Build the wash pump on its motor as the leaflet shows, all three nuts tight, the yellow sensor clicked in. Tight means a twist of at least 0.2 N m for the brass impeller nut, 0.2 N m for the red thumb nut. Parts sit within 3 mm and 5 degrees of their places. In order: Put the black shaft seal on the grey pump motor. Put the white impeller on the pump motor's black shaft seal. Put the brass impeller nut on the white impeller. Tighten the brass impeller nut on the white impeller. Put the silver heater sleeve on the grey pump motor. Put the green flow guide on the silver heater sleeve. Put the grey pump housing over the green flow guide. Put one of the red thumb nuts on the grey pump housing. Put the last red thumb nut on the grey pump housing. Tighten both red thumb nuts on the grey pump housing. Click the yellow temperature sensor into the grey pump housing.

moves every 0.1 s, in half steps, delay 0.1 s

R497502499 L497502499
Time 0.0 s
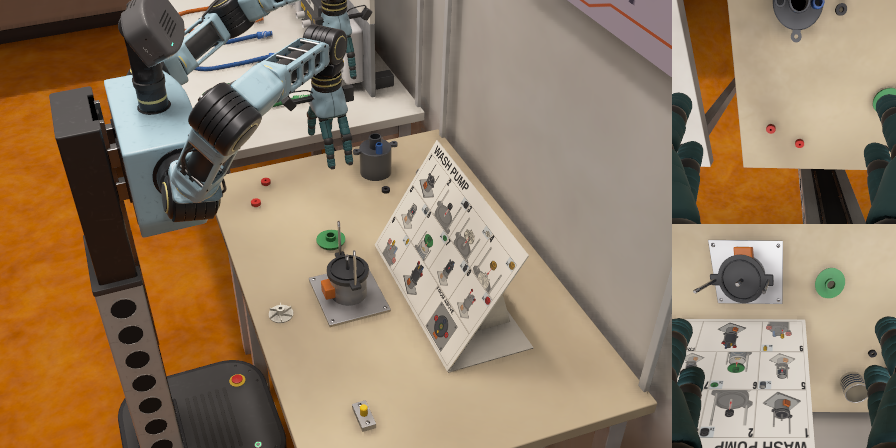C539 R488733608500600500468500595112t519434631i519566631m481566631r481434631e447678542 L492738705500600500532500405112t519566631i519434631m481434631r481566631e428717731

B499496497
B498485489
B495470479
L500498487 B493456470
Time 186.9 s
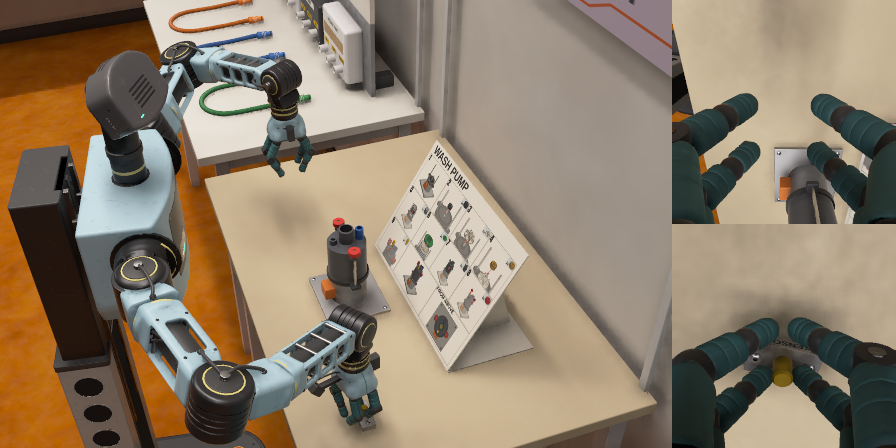C539 R497813501500600500447500585003t519490631i519509631m481513632r481484631e448737446 L463770644500600500595500531032t519524631i519476631m481475631r481525631e403729689

Rt500501499i500499499m500496499r500503499
R497502499t500505497i500492495m500488496r500511496
R497492499t500510494i500484490m500480491r500519492
R499480498500498500500t500514492i500479487m500476487r500524488
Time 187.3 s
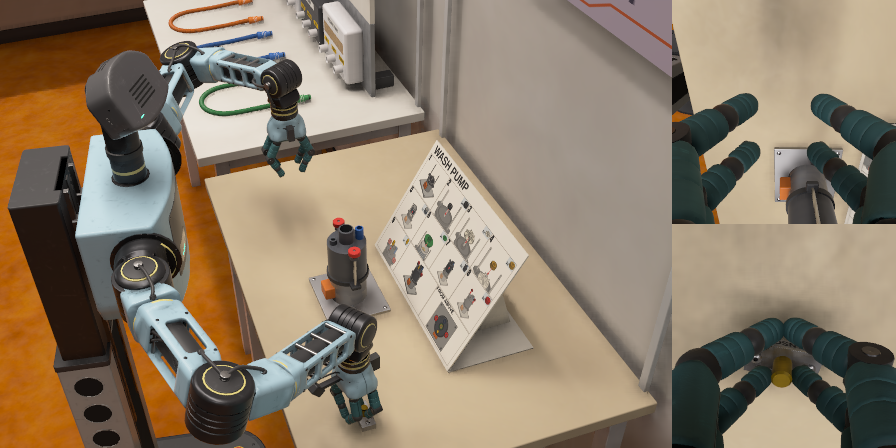C539 R497813501500600500447500585000t519493630i519506631m481512631r481484631e448737446 L463770644500600500595500531032t519524631i519476631m481475631r481525631e403729689

R499466498t500513493i500480488
R498458501
R498458501r500523489
R498466501
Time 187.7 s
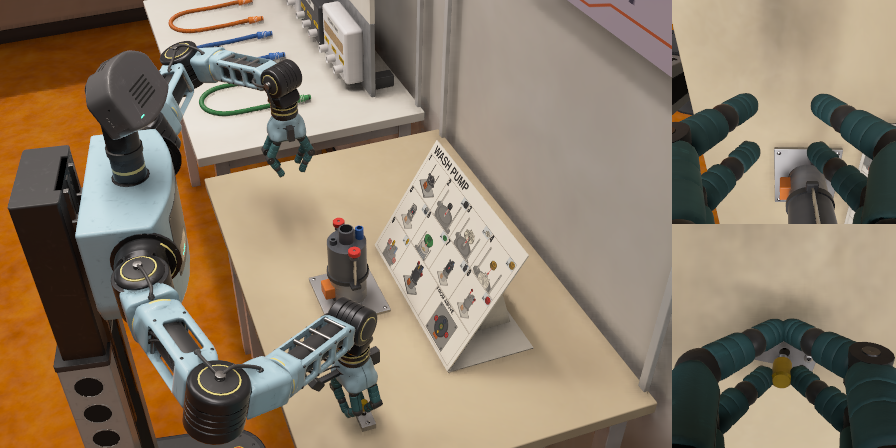C539 R497807501500600500446500584000t519495629i519505629m481511631r481486630e447736445 L463770644500600500595500531032t519524631i519476631m481475631r481525631e403729689

R497480499
hold
hold
hold
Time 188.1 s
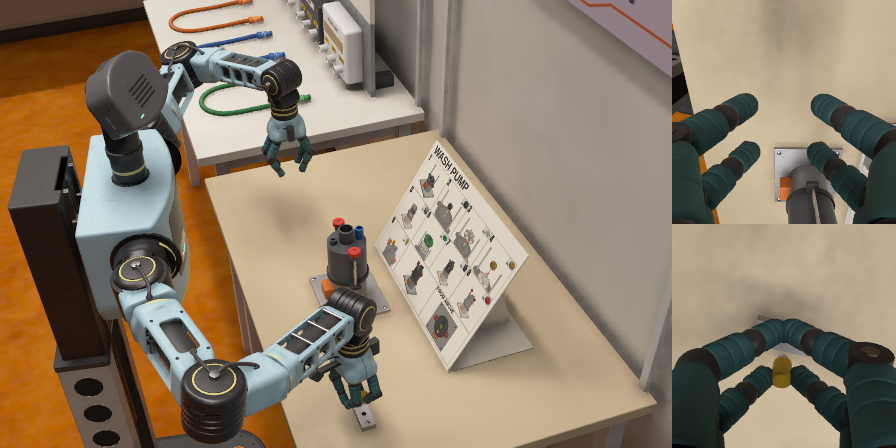C539 R496802501500600500446500584000t519495629i519505629m481511631r481486630e446735445 L463770644500600500595500531032t519524631i519476631m481475631r481525631e403729689

R497496516
R493486534
R489472565
R486460587
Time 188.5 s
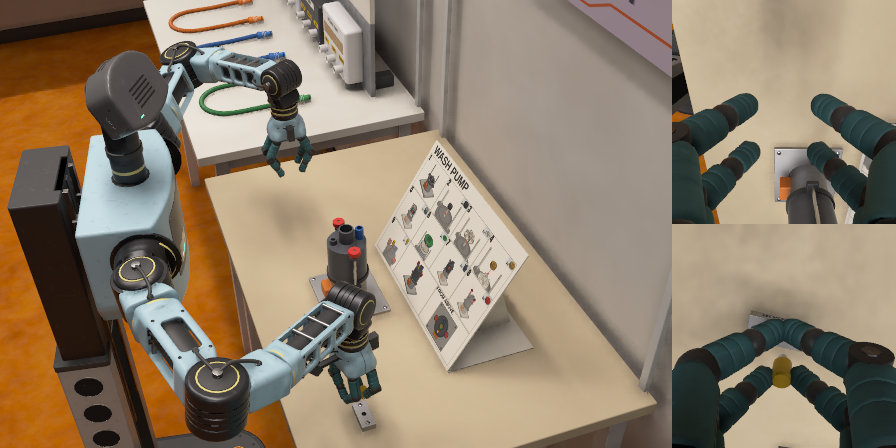C539 R496800504500600500446500584000t519495629i519505629m481511631r481486630e447735446 L463769643500600500595500531032t519524631i519476631m481475631r481525631e403729689

R483450605e564476552
R482444614e567470559
R479440617498500501500e571466571 Le496498501
R477440618e568464580
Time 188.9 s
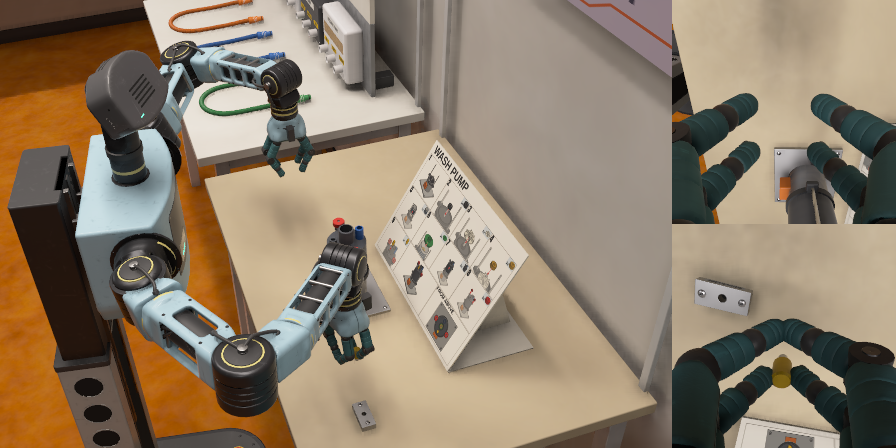C539 R493791522500600499446501584000t519495629i519505629m481511631r481486630e457731453 L463770644500600500595500531032t519524631i519476631m481475631r481525631e403729689

R479436617e564464588
R479438617
R480436619500498500500
R480438619
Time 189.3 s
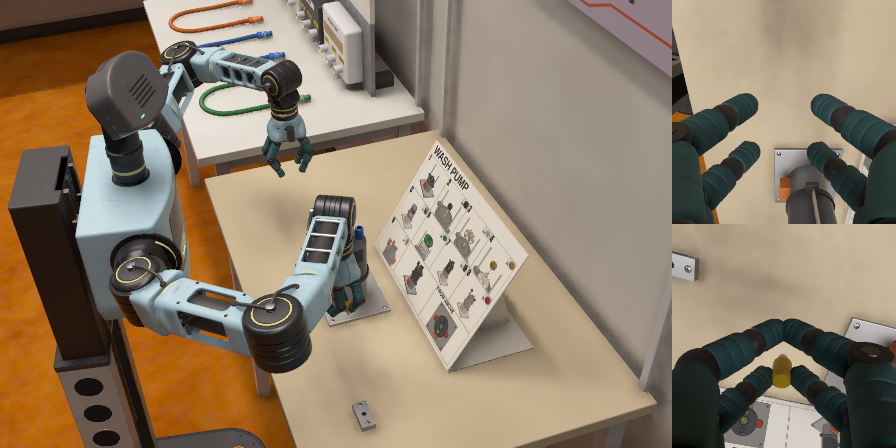C539 R490780543500600498446502584000t519495629i519505629m481511631r481486630e469725468 L463770644500600500595500531032t519524631i519476631m481475631r481525631e403729689

R478438620
R477442618500500500500
R478444620 L497500499
R479452617
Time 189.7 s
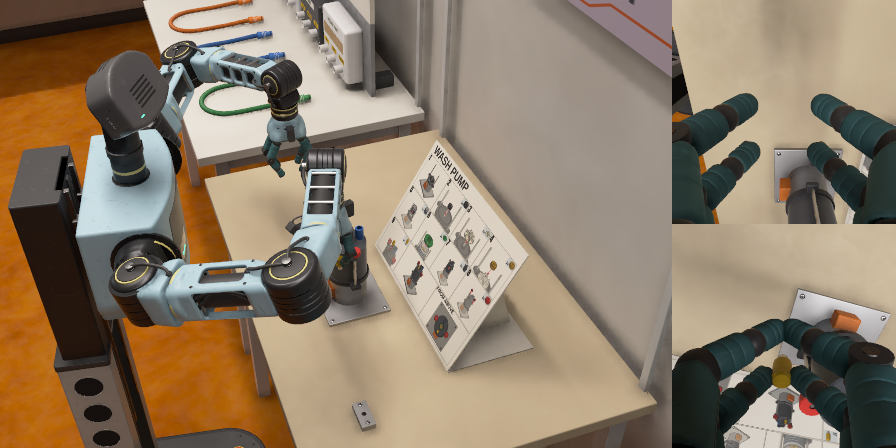C539 R487770563500600496446503584000t519495629i519505629m481511631r481486630e476720487 L463770644500600500595500531032t519524631i519476631m481475631r481525631e403729689

R480466608
R483486591
R489508559
R495524529
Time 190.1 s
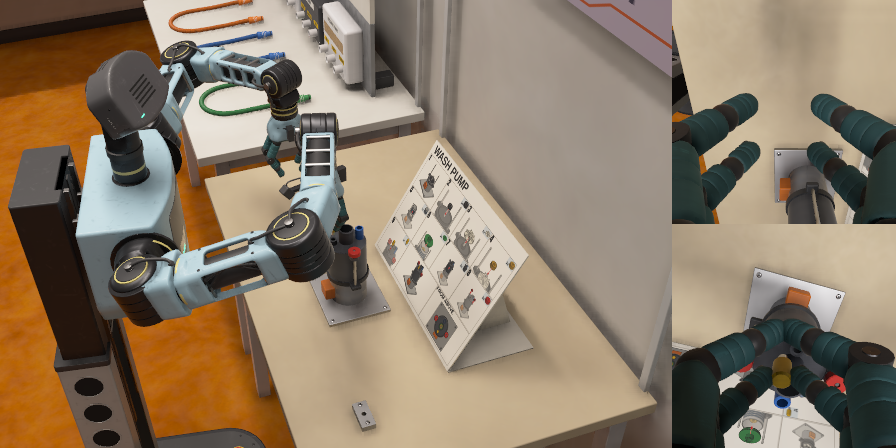C539 R483764582500600496446503584000t519495629i519505629m481511631r481486630e477716506 L463770644500600500595500531032t519524631i519476631m481475631r481525631e403729689

R500524506
R499514498500500500500
hold
hold
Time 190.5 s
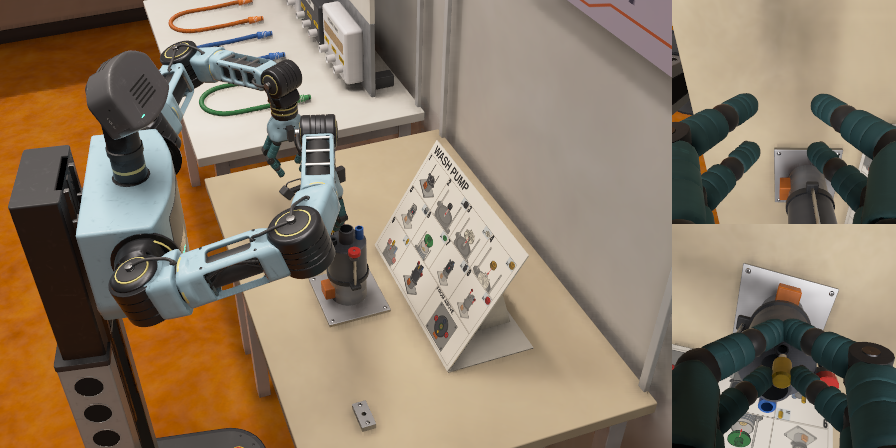C539 R483767584500600496446503584000t519495629i519505629m481511631r481486630e477717510 L463770644500600500595500531032t519524631i519476631m481475631r481525631e403729689

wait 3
R499500496
hold
R499500496
hold
hold
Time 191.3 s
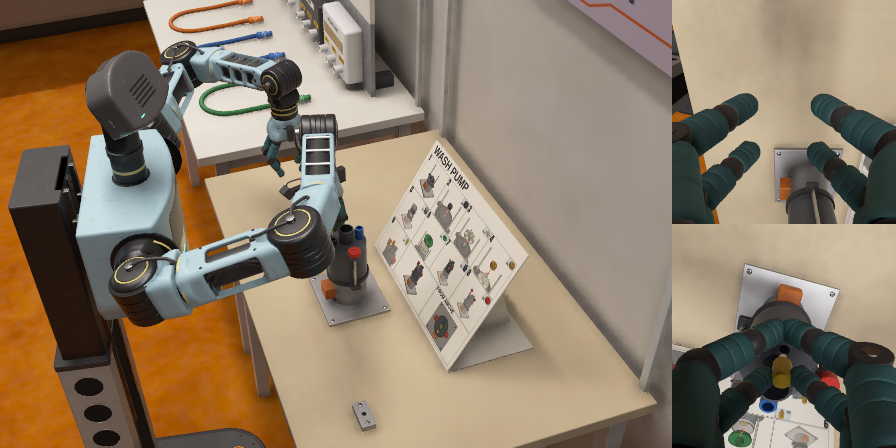C539 R483767584500600496446503584000t519495629i519505629m481511631r481486630e477717510 L463770644500600500595500531032t519524631i519476631m481475631r481525631e403729689

R499508496
R499516498
R499522498
R497522499
R497522497
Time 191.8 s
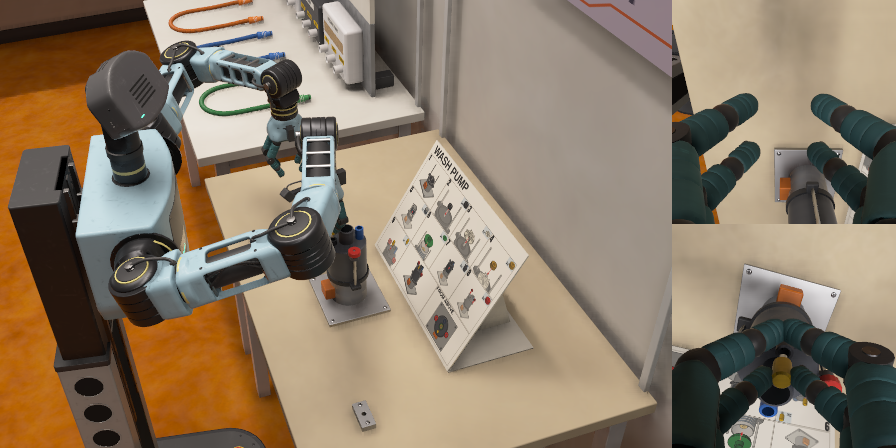C539 R484769584500600496446503584000t519495629i519505629m481511631r481486630e477718510 L463770644500600500595500531032t519524631i519476631m481475631r481525631e403729689

R497520497
R497520499
R497518499
R499514498
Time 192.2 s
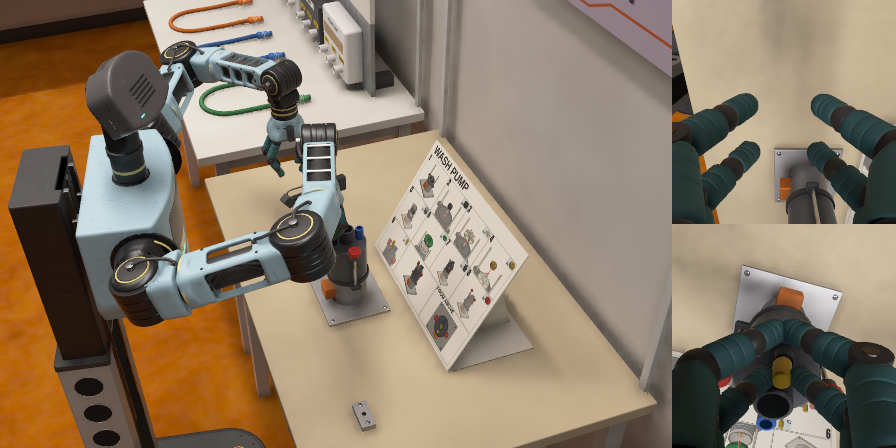C539 R483772584500600496446503584000t519495629i519505629m481511631r481486630e478719510 L463770644500600500595500531032t519524631i519476631m481475631r481525631e403729689

hold
hold
R499508496500500500500m500477488
hold
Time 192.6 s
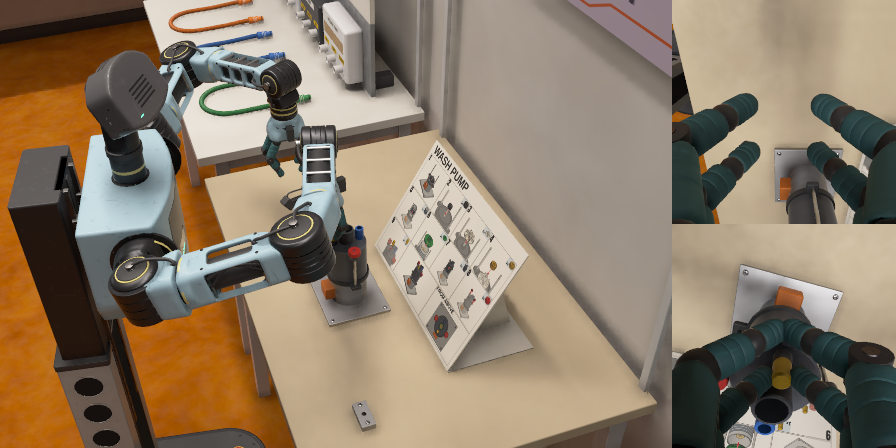C539 R483773584500600496446503584000t519495629i519505629m481510630r481486630e478719510 L463770644500600500595500531032t519524631i519476631m481475631r481525631e403729689

hold
R499502496
R499498496
R499496496
hold
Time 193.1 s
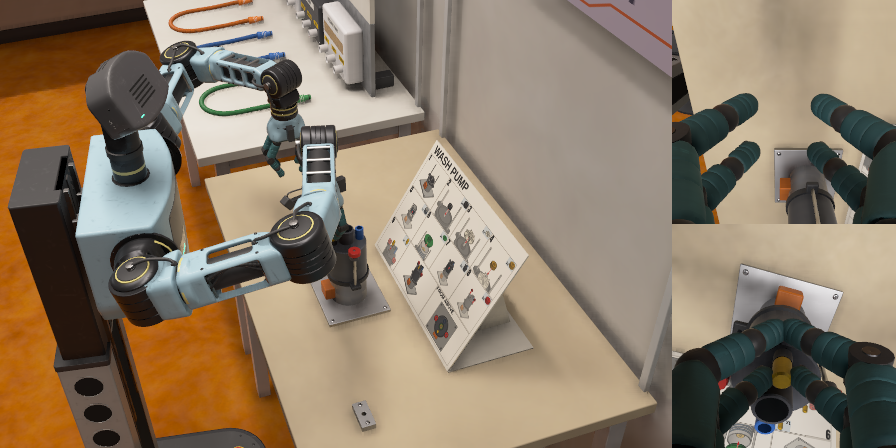C539 R483773584500600497446503584000t519495629i519505629m481511631r481486630e478719509 L463770644500600500595500531032t519524631i519476631m481475631r481525631e403729689

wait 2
Rt500510495i500483490m500479489r500521490
Rt500500499i500495497m500490495r500511496
Rt500490501i500509501m500504499r500499500
Rt500487501i500514501m500508500r500495500
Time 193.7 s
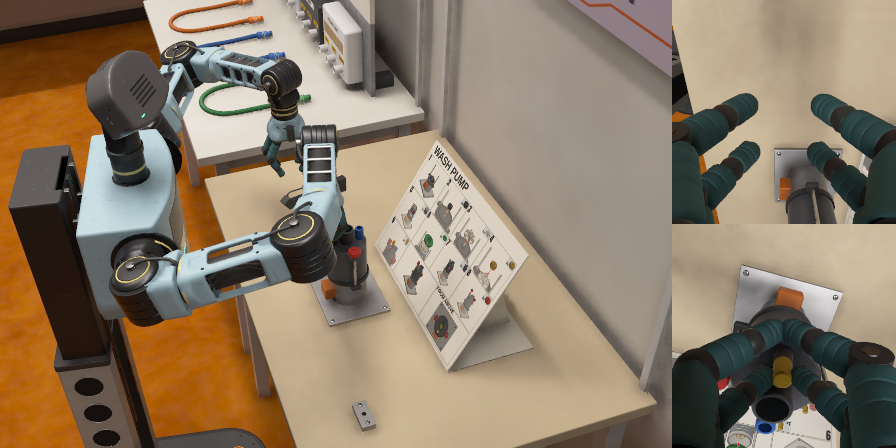C539 R484773584500600496446503584000t519493630i519505629m481512631r481486631e478719509 L463770644500600500595500531032t519524631i519476631m481475631r481525631e403729689

Rm500508500r500494500
Rt500494501
Ri500504501m500502501r500498501
hold
